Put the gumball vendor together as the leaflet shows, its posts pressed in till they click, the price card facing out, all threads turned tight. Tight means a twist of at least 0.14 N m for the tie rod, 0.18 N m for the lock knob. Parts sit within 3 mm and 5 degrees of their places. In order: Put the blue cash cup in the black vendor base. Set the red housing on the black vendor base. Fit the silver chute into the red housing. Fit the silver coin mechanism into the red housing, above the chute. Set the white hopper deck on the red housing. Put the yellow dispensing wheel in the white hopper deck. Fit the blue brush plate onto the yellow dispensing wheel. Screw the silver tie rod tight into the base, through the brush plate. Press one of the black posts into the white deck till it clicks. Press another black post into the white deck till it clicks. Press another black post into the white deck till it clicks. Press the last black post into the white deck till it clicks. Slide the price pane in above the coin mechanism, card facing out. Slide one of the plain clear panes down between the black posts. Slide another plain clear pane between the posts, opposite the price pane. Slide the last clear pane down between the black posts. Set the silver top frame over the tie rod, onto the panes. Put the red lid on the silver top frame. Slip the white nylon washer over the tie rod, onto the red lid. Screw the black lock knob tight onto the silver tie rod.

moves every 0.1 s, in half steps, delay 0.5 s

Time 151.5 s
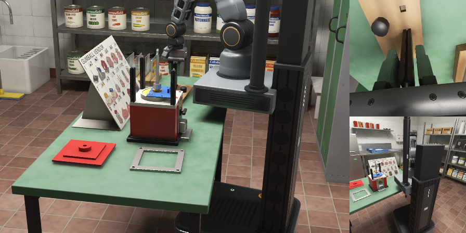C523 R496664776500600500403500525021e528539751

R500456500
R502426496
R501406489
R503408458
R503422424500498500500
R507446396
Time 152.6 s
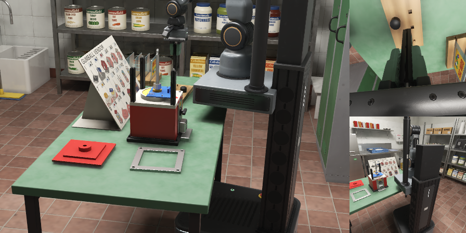C523 R496638764499600501403499524016e549531735

R509480377498498499500
R507478376498496499500
R509478377
R509478377498498499500
R509478377498496499500
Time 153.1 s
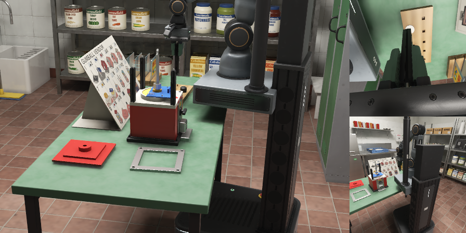C523 R498631731499600501402499521016e565530729

R509480377
R507486383498498499500
R507494396498498499500
R504514434
R502530471
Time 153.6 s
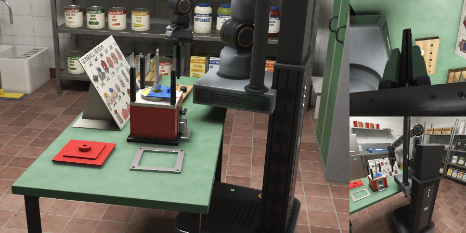C523 R499625698499600501402499518016e563530732

R499524493
hold
hold
hold
R500502500
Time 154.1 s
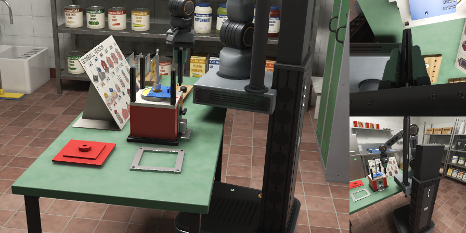C523 R500625673500600500401500517016e551531723

R501508498
R501512498
R501510498
R501510498
R500510500
R500512500
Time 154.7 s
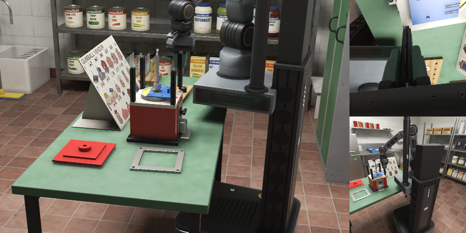C523 R500627672500600500401500517016e551531722

R500512500
R500510500
R500510500
R500514500
R500518500
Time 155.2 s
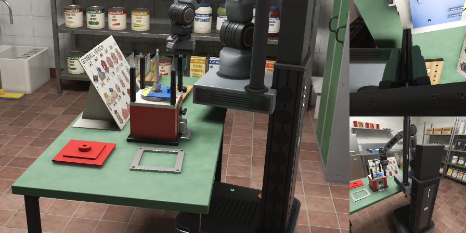C523 R500630672500600500401500517016e550531721

R500524500
R500528500
R498500499
hold
R500500500
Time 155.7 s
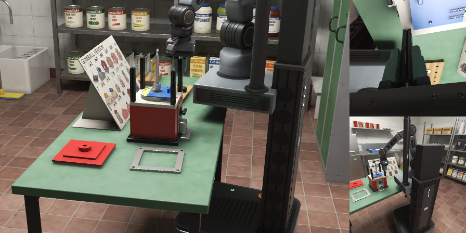C523 R500631672500600500401500517015e549531720

hold
hold
hold
R500498500
R500496500
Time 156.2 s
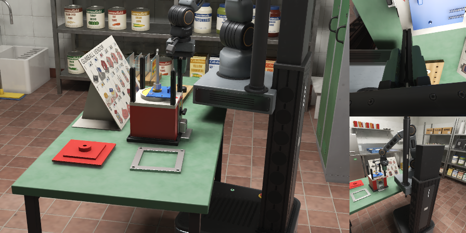C523 R500632672500600500401500517016e549531720

hold
hold
hold
R500498500499500502511
hold
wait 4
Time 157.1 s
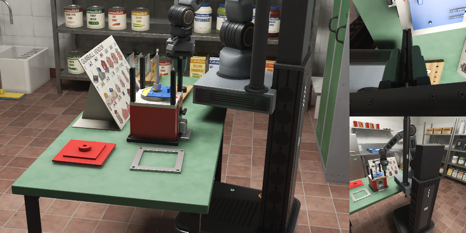C523 R500631672500600500401500517015e549531720

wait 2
R502478501
R502454501
R499432502
R497426510501500498496
R489452549
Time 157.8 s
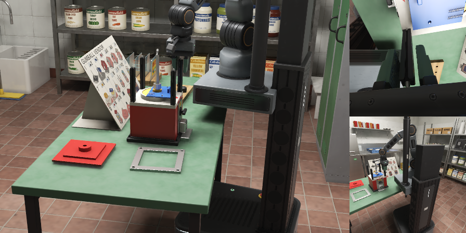C523 R500631672499600499401499517026e549531720

R479488591
R472512613
R471524619
R472530622
R474530622
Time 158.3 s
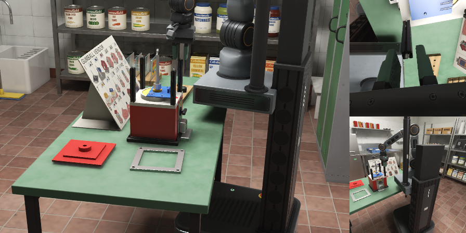C523 R500616674499600499401500517026e556530728

R472530622
R471530623
R471530623
R472530622
R472530622
